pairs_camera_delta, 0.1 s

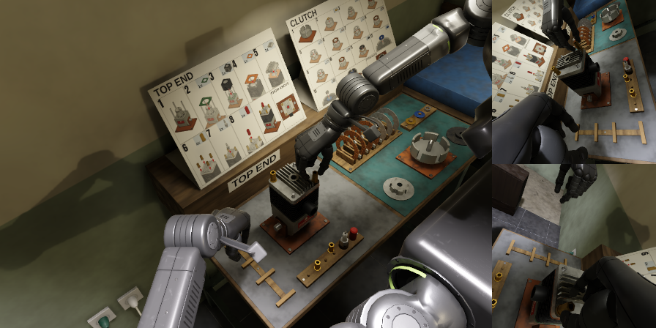R 166 23 931, 10 68 72, -95 29 -14, 11, tips 15 28 124, 15 65 125, 7 44 74, -10 40 66, -21 39 60. L -12 178 796, 10 69 72, -37 70 -61, 13, tips 15 -27 124, 15 -67 126, 7 -43 74, -10 -40 66, -21 -39 60. Base. Camera 1787, -10 -69 -72

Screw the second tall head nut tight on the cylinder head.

R: position x=+1 y=+1 z=+1 rotation rx=-2.0 ry=-13.7 rz=-14.5 grip=-1 thumb thumb_x=-1 thumb_y=+1 thumb_z=+0 index index_x=+0 index_y=+1 index_z=+0 middle middle_x=+0 middle_y=+0 middle_z=+0 ring ring_x=+0 ring_y=+0 ring_z=-1 little little_x=+0 little_y=+0 little_z=+0 | L: position x=+0 y=+0 z=+0 rotation rx=+0.0 ry=+0.0 rz=+0.1 thumb thumb_x=+0 thumb_y=+0 thumb_z=+0 index index_x=+0 index_y=+0 index_z=+0 middle middle_x=+0 middle_y=+0 middle_z=+0 ring ring_x=+0 ring_y=+0 ring_z=+0 little little_x=+0 little_y=+0 little_z=+0 | base forward=+0 left=+0 turn_left=+0.0
